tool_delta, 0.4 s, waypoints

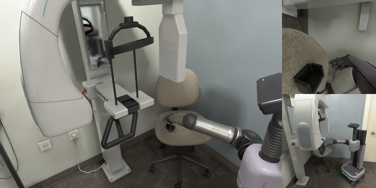R 180 878 1184, 43 77 47, -73 -1 68, 81, tips 12 -10 103, 17 89 104, 3 89 106, -11 90 102. Camera 1483, -2 46 89, 100 5 0

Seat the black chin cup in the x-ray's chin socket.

R515503492500475499500t500501500i500500500m500500500r500500500
